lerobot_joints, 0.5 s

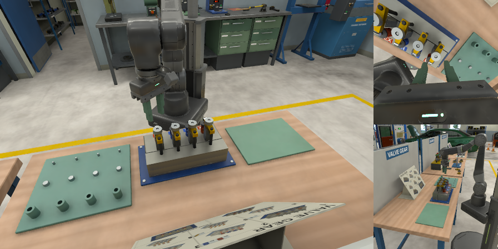R joints -30 14 89 0 77 133, 435 142 222, 0 -1 -100, 98 -22 0, 38. Torso joints 425. Base. Camera 819 437 561, -70 -34 -63, -43 90 -1
{"j1.pos": -30.2, "j2.pos": 14.0, "j3.pos": 89.1, "j4.pos": -0.3, "j5.pos": 77.0, "j6.pos": 133.0, "grip.pos": 34, "t1.pos": 425.1, "forward.pos": 0.0, "left.pos": 0.0, "turn_left.pos": 0.0}

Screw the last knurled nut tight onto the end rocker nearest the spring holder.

{"j1.pos": -30.2, "j2.pos": 12.9, "j3.pos": 86.0, "j4.pos": -0.3, "j5.pos": 81.4, "j6.pos": 132.9, "grip.pos": 34, "t1.pos": 425.0, "forward.pos": 0.1, "left.pos": -0.1, "turn_left.pos": 0.0}
